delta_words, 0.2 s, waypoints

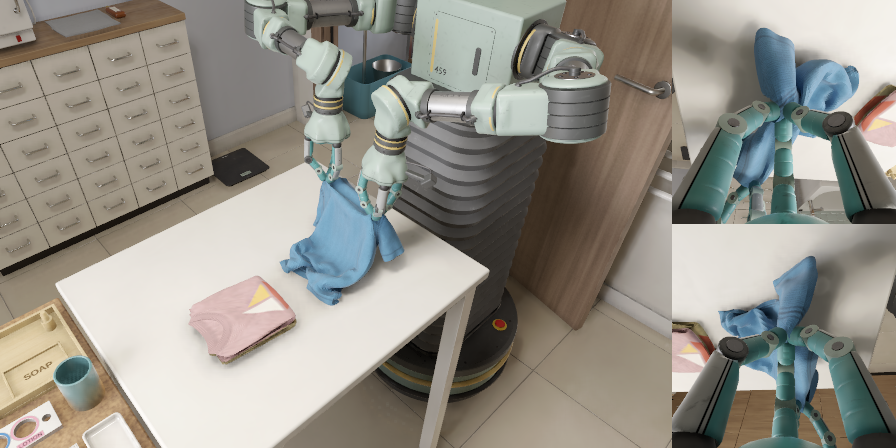R -24 648 932, -4 99 -10, 100 4 2, 2, tips 0 -5 147, 8 7 147, -8 7 147. L 79 654 811, -11 99 -2, -3 -3 -100, 2, tips 0 8 147, 8 -6 148, -8 -6 147. Base. Camera 1642, 0 65 76, 100 0 0

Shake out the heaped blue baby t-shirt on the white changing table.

R right 28 down 34 away 19 tipaway 2 tipright 3 open 31t500527482i469480472m530480473 L right 29 down 34 away 16 tipaway 2 cw 1 tipright 3 open 31t500474483i467520470m531519473 B500500500
